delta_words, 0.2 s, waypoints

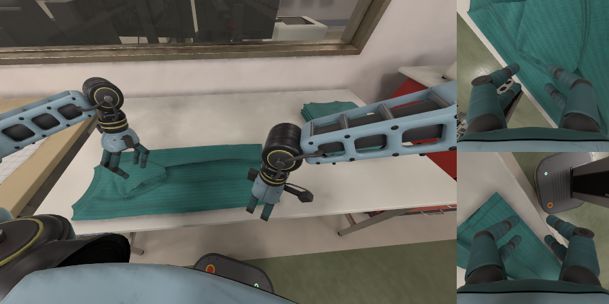R 94 423 164, -2 100 -8, -48 -8 -88, 40, tips 19 -28 131, 19 28 131, -19 28 131, -19 -28 131. L -306 397 269, -8 96 -28, 47 28 84, 40, tips 19 28 131, 19 -28 131, -19 -28 131, -19 28 131. Base. Head 15 50. Camera 510, 0 77 64, 100 0 0

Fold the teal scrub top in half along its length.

R right 8 down 2 away 16 tipaway 1 cw 8 tipright 1 open 1t500500500i500500500m500500500r500500500 L right 41 down 4 away 44 tipaway 2 cw 8 tipright 2 close 1t500499500i500500500m500500500r500500500 E499500
